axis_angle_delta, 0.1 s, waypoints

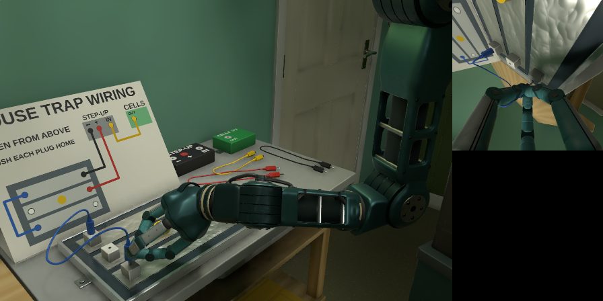R 262 389 75, 33 71 -63, -93 13 -35, 0, tips 0 -9 152, 2 1 148, -11 7 151. Camera -305 535 510, 80 -46 -40, -50 -87 0

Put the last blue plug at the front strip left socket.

position: 0.0 0.0 0.6; rotation: -0.91 0.40 0.14 0.2; gripper: 0.3; thumb: 0.0 1.7 -1.0; index: -1.4 -0.8 -1.1; middle: 1.8 -1.0 -1.2
